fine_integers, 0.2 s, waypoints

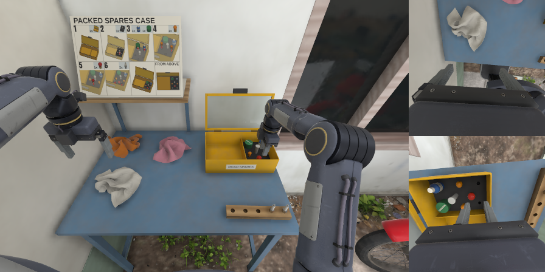R 607 -270 127, 1 0 -100, -100 -1 -1, 32. L 411 344 313, 0 0 -100, 1 -100 0, 110. Base. Head 0 41. Camera 57 1 697, 75 0 -66, 0 -100 0
60684,-26996,12659,-22351,22034,-159,3168,41081,34436,31315,31409,131,-39,11000,0,0,0,11,7219

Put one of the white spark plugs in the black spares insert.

57769,-26855,12926,-22366,22050,-120,2868,41073,34424,31323,31416,131,-32,11000,1,-8,0,6,7216
